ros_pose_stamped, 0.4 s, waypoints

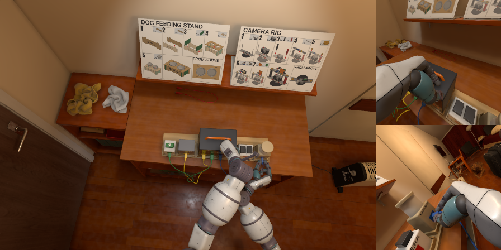R 963 -303 808, 90 -36 -24, -34 -93 10, 0, tips 21 44 153, 24 70 154, 9 54 82. L 1059 -124 926, 27 -40 -88, -83 -56 0, 7, tips 21 -38 153, 23 -78 155, 9 -54 93. Base. Camera 728 194 2181, 37 -8 -93, -19 -98 1
right_pose: {position: {x: 0.9628, y: -0.3027, z: 0.8077}, orientation: {x: 0.781, y: -0.107, z: 0.597, w: 0.149}}
right_gripper: {position: 0.0000}
right_thumb: {thumb_x: 0.0209, thumb_y: 0.0439, thumb_z: 0.1528}
right_index: {index_x: 0.0244, index_y: 0.0699, index_z: 0.1541}
right_middle: {middle_x: 0.0090, middle_y: 0.0541, middle_z: 0.0818}
left_pose: {position: {x: 1.0588, y: -0.1245, z: 0.9257}, orientation: {x: 0.856, y: -0.454, z: 0.218, w: 0.116}}
left_gripper: {position: 0.0073}
left_thumb: {thumb_x: 0.0212, thumb_y: -0.0383, thumb_z: 0.1533}
left_index: {index_x: 0.0235, index_y: -0.0777, index_z: 0.1552}
left_middle: {middle_x: 0.0088, middle_y: -0.0544, middle_z: 0.0927}
base: {forward: 0.0000, left: 0.0000, turn_left: 0.000}

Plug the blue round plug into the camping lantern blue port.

right_pose: {position: {x: 0.9690, y: -0.3040, z: 0.8058}, orientation: {x: 0.780, y: -0.101, z: 0.597, w: 0.156}}
right_thumb: {thumb_x: 0.0259, thumb_y: 0.0789, thumb_z: 0.1378}
right_index: {index_x: 0.0314, index_y: 0.0379, index_z: 0.1381}
right_middle: {middle_x: 0.0090, middle_y: 0.0547, middle_z: 0.0791}
left_pose: {position: {x: 1.0609, y: -0.1247, z: 0.9137}, orientation: {x: 0.857, y: -0.454, z: 0.216, w: 0.112}}
left_gripper: {position: 0.0088}
left_thumb: {thumb_x: 0.0182, thumb_y: -0.0368, thumb_z: 0.1537}
left_index: {index_x: 0.0235, index_y: -0.0776, index_z: 0.1553}
left_middle: {middle_x: 0.0088, middle_y: -0.0544, middle_z: 0.0924}
base: {forward: 0.0002, left: 0.0000, turn_left: 0.000}
